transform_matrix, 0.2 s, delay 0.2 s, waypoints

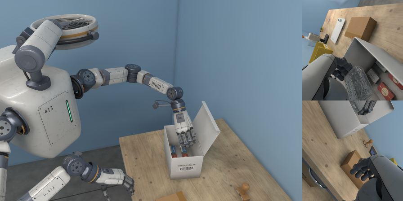R 380 -37 139, 27 -8 -96, 54 84 8, 58, tips 15 10 125, 21 84 125, 4 84 125, -12 84 122, -28 86 109. L 485 331 149, 30 16 -94, -45 89 1, 62, tips 16 -8 124, 21 -86 125, 4 -86 125, -13 -83 122, -28 -82 109. Camera 733 -409 891, -41 72 -56, 87 50 0
right matrix: -0.796 0.540 0.271 0.380 0.540 0.837 -0.082 -0.037 -0.271 0.081 -0.959 0.139; gripper: 0.058; thumb: 0.015 0.010 0.125; index: 0.021 0.084 0.125; middle: 0.004 0.084 0.125; ring: -0.012 0.084 0.122; little: -0.028 0.086 0.109
left matrix: -0.840 -0.454 0.298 0.485 -0.423 0.891 0.165 0.331 -0.340 0.012 -0.940 0.149; gripper: 0.062; thumb: 0.016 -0.008 0.124; index: 0.021 -0.086 0.125; middle: 0.004 -0.086 0.125; ring: -0.013 -0.083 0.122; little: -0.028 -0.082 0.109

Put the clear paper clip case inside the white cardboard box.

right matrix: -0.796 0.541 0.271 0.380 0.540 0.837 -0.082 -0.037 -0.271 0.081 -0.959 0.139; middle: 0.004 0.083 0.125; little: -0.027 0.086 0.109
left matrix: -0.838 -0.455 0.302 0.484 -0.425 0.891 0.163 0.332 -0.343 0.008 -0.939 0.074; gripper: 0.048; thumb: 0.016 -0.024 0.123; index: 0.021 -0.077 0.125; middle: 0.004 -0.080 0.124; ring: -0.012 -0.082 0.122
